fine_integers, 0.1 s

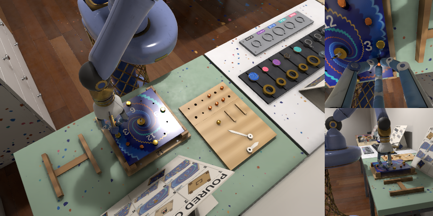R 362 -245 59, 0 0 -100, -67 -74 -1, 7, tips 0 -11 146, 10 6 146, -11 6 146. Base. Camera 721 -294 715, -41 29 -86, 55 83 1
36159,-24504,5934,-29240,11337,-18,722,0,-1086,14596,1028,599,14577,-1055,585,14565,0,0,0

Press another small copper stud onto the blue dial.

36160,-24514,5837,-29223,11339,-58,0,0,-27,14020,-319,-153,13726,306,-176,13710,1,0,0
